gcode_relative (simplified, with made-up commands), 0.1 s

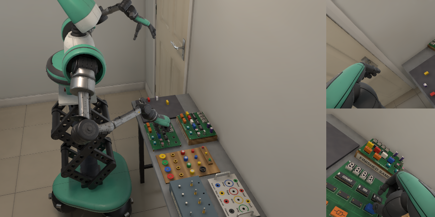R 391 -270 48, 4 6 -100, 100 1 4, 9, tips 15 29 125, 15 64 125, 6 43 74, -10 40 66, -21 39 59. L 400 201 390, 0 0 -100, -100 0 0, 96, tips 15 12 123, 21 -106 124, 4 -106 125, -13 -107 122, -28 -104 102. Base. Camera 30 -1479 1119, 23 77 -59, 96 -27 2

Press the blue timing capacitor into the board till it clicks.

T1 G91 G1 X0.0 Y0.1 Z-1.6 A0.0 B0.0 C0.0 S9.6
